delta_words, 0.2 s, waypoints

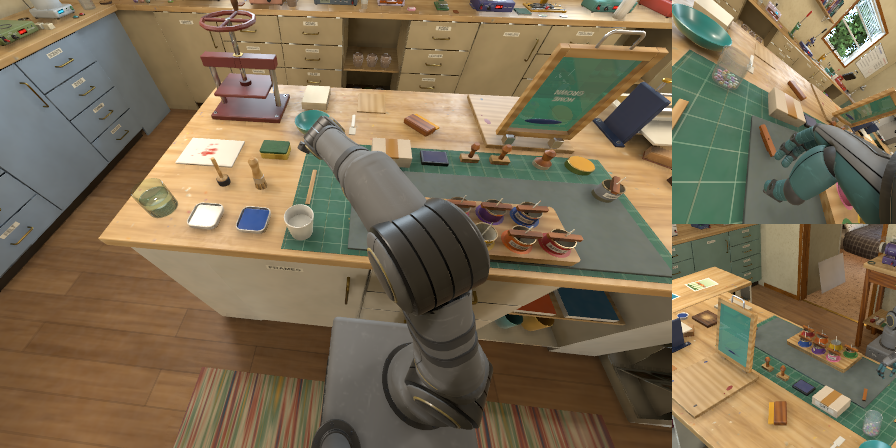R 42 471 484, 0 100 0, 67 0 74, 26, tips 12 20 105, 20 59 105, 5 59 105. Base. Head 6 54. Camera 572, 0 81 58, 100 0 0

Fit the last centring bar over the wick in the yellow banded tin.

R right 30 down 9 away 52 cw 18 open 1t500500500i500501500m500500500 B500500500 E496500
